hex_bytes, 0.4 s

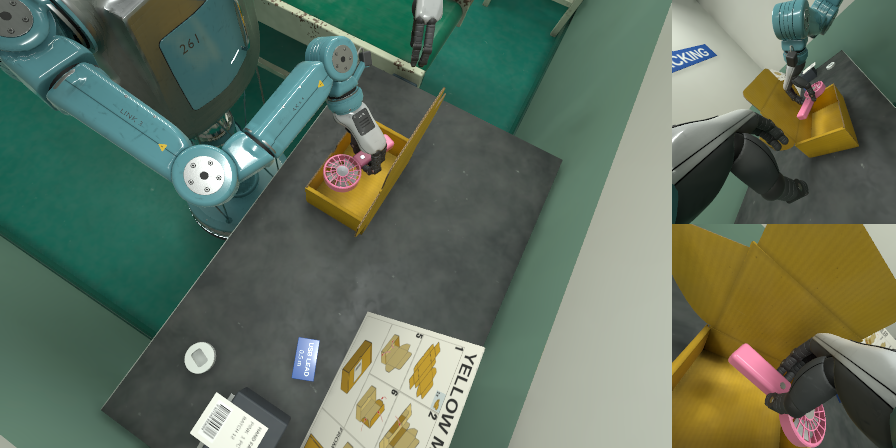R 84 650 375, -1 100 0, 62 0 -79, 27, tips 16 24 124, 21 65 125, 4 66 125. L 196 588 607, -1 97 -25, 5 26 97, 60, tips 15 -9 124, 21 -84 125, 4 -84 125. Base. Camera 1581, 4 94 33, 100 -4 0

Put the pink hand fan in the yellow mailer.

8CF84F88D7E47FF8DBE058008008008008008008008008008008008008008008005FB800800800800800800800800800800800800
